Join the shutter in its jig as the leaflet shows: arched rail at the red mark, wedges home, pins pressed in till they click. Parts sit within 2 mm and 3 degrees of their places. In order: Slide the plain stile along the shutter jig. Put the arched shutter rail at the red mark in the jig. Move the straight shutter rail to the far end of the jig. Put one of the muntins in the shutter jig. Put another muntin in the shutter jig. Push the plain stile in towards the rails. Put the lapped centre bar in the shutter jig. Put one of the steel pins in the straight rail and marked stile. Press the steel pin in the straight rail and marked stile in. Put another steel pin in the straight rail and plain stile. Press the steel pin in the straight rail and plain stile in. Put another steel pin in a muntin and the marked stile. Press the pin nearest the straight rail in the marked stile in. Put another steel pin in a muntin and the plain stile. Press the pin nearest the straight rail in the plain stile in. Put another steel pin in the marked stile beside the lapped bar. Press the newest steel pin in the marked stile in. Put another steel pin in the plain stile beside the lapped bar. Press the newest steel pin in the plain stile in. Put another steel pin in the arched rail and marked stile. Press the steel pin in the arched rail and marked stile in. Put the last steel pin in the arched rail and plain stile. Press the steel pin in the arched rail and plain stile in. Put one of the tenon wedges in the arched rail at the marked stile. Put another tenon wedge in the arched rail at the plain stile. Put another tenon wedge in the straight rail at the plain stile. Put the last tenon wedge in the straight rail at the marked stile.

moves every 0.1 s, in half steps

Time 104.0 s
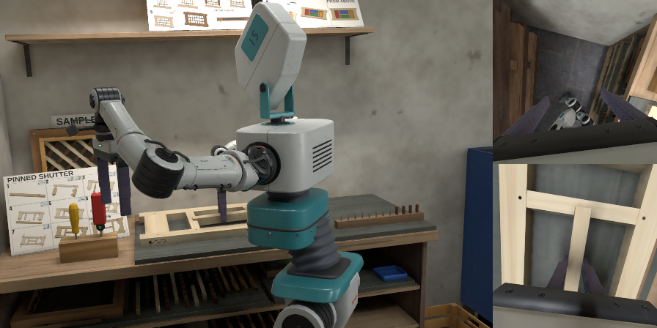C511 R470642722500600500477500597031e541554736 L415578544500600500443500582128e454545489

R500494500
R500490500
R501494498
R501502498
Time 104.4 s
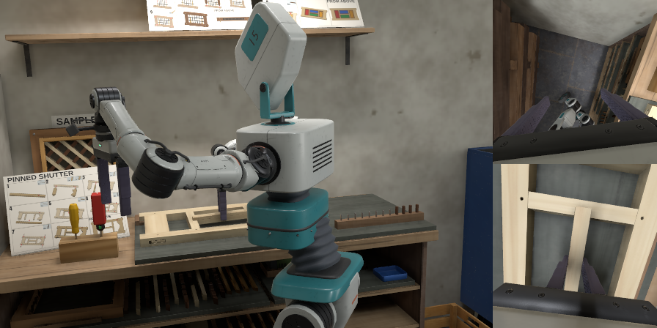C511 R470641721500600500478500597031e542554736 L415578544500600500443500582128e454545489

hold
R500504500
R500506500
R500508500
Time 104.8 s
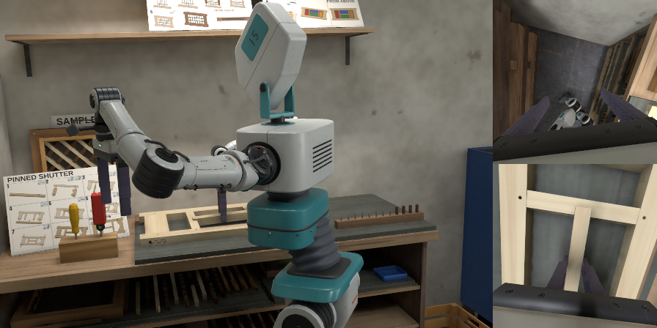C511 R470642722500600500478500597031e541554736 L415578544500600500443500582128e454545489

R500508500
R500510500
R500512500
R500510500
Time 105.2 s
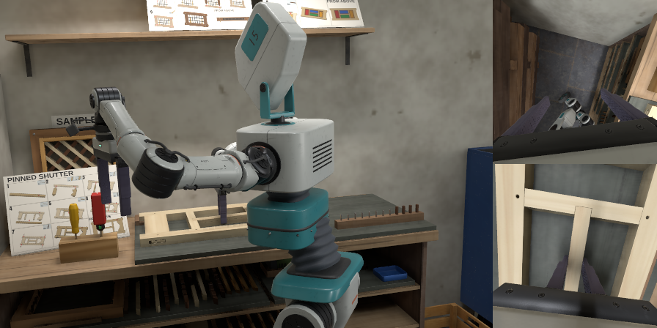C511 R470644721499600500478500597032e541555736 L415578544500600500443500582128e454545489

R500512500
R502514501
R502516501
R499500502500500500500
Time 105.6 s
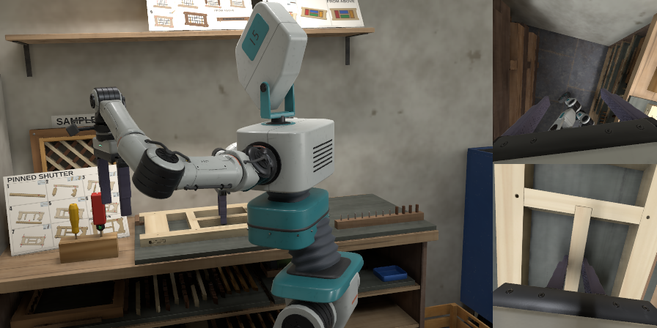C511 R470645721499600500478500597032e541556736 L416578544500600500443500582128e454545489

R500500500
hold
hold
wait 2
R500500500501500498500
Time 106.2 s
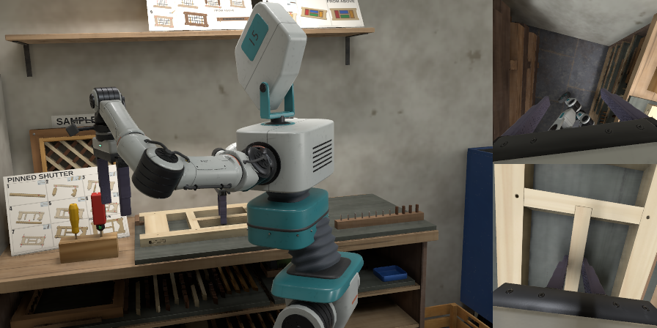C511 R470645721499600500478500597031e541556736 L415578544500600500443500582128e454545489

R500502500501500498516
hold
hold
hold
